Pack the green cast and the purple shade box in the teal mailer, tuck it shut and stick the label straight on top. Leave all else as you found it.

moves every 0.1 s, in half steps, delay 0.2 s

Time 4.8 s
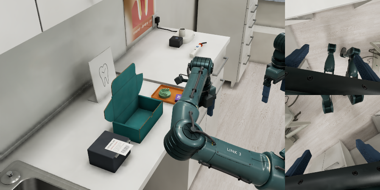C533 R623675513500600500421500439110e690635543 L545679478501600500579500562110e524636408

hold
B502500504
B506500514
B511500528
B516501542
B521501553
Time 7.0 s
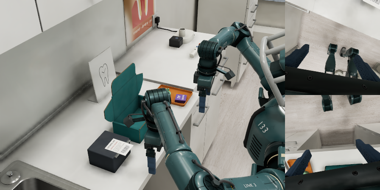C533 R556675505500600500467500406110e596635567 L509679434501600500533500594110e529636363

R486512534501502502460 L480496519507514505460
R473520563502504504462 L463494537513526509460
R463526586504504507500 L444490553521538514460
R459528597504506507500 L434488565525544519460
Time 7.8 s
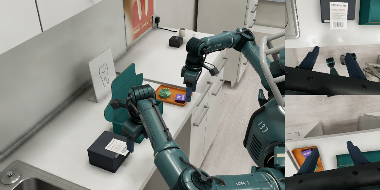C533 R544683531493600503462500407069e604644575 L491675451490596525569488571059e524639369

R457528600505506509500 L430484574530552520500
R457528600505506509500 L431482571529550521500
R457530600505504509500 L432482570528550520500
R457536596506504508500 L438484567527548518500
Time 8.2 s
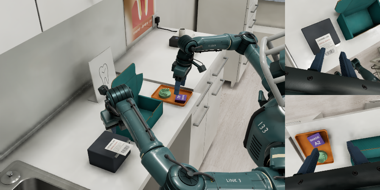C533 R535689553487599506458500409069e609650578 L476671467492587549593489536036e519644378

R460538585505504506500 L447486558524542517500
R472536559503504505500 L463490541518530513500
R483530533 L477494525511518508500
R491516513 L490496512506508504500
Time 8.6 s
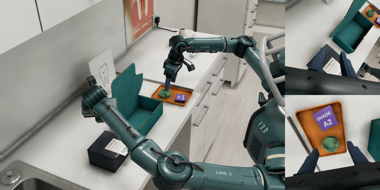C533 R526697573483598509455500411069e609654579 L463668480501576565600497502036e515650395

R496504502501500502500 L497498504
hold
hold
R494512501
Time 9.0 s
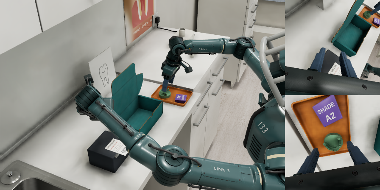C533 R525700576482598509454500411069e609656579 L461667482503573568600500496036e515651401

R488526504
R489540505
R491546505e493506499
R493538504
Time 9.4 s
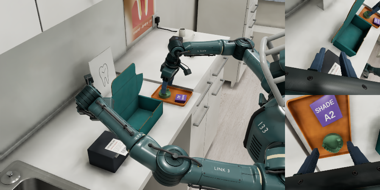C533 R523704577481598509454500411069e608657579 L461667482503573568600500496036e515651401

R495524503
R498514501
hold
hold
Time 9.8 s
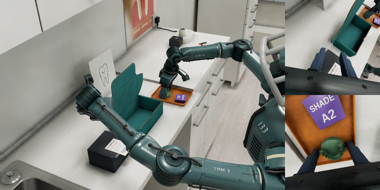C533 R522711577481598509454500411069e607659579 L461667482503573568600500496036e515651401

R500500500500500500495
hold
R500500500500500500495
R500500500500500500495
hold
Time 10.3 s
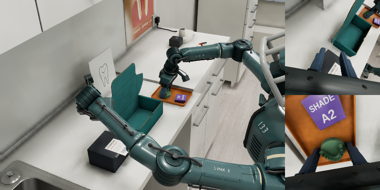C533 R522711577481598509454500411064e607659579 L461667482503573568600500496036e515651401

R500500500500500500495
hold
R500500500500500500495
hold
